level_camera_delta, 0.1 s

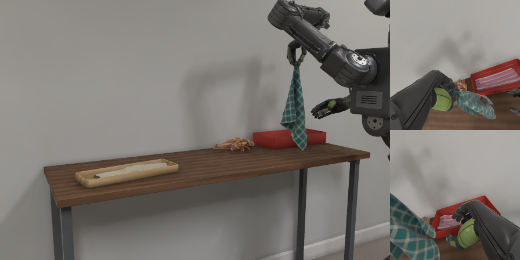R 589 196 1759, -85 52 -7, -12 -6 99, 40, tips 15 20 124, 21 74 125, 4 74 125, -13 75 122, -27 77 110. L 473 -38 1698, 1 100 0, 71 0 -70, 0, tips 15 -45 122, 21 -57 125, 4 -56 125, -12 -51 121, -28 -53 110. Base. Camera 376, 0 16 99, 100 0 0

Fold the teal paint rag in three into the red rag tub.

R489498498498504501499t500500500i500500500m500500500r500500500l500500500 L497500501500487500500t502484493i499512495m500505498r500499500l500500500 B500500500
